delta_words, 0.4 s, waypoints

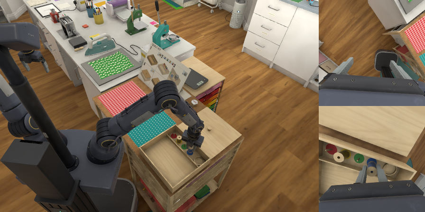R 177 1099 670, 0 100 0, 89 0 -46, 28. L -722 824 1038, 0 100 0, 99 0 -12, 110. Base. Camera 1156, 0 74 67, 100 0 0

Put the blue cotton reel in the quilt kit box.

R down 10 tipaway 0 close 28 L up 1 tipaway 0 B500500500
